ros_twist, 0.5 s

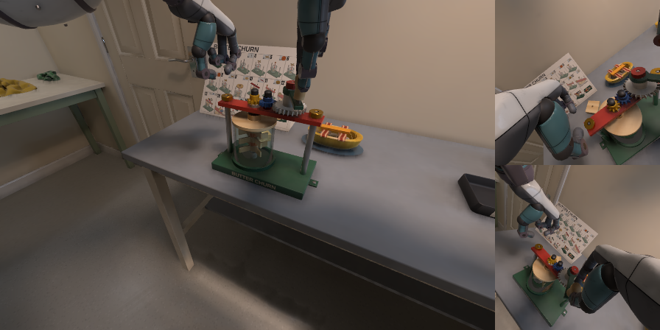R 634 118 283, 5 4 -100, 95 32 6, 10, tips 23 36 153, 24 77 155, 9 56 79. L 696 337 243, 1 1 -100, -99 12 -1, 21, tips 24 -29 133, 26 -87 135, 9 -54 92. Base. Camera 262 40 369, 71 36 -61, 45 -89 0

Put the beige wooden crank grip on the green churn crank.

right_twist: {linear: {x: 0.002, y: -0.001, z: -0.012}, angular: {x: 0.00, y: 0.00, z: 0.00}}
right_gripper: {position: 0.000}
right_thumb: {thumb_x: -0.002, thumb_y: -0.002, thumb_z: 0.000}
right_index: {index_x: 0.000, index_y: 0.000, index_z: 0.000}
right_middle: {middle_x: 0.000, middle_y: 0.000, middle_z: 0.000}
left_twist: {linear: {x: 0.000, y: 0.000, z: 0.000}, angular: {x: 0.00, y: 0.00, z: 0.00}}
left_gripper: {position: 0.021}
left_thumb: {thumb_x: 0.000, thumb_y: 0.000, thumb_z: 0.000}
left_index: {index_x: 0.000, index_y: 0.000, index_z: 0.000}
left_middle: {middle_x: 0.000, middle_y: 0.000, middle_z: 0.000}
cmd_vel: {linear: {x: 0.000, y: 0.000}, angular: {z: 0.000}}
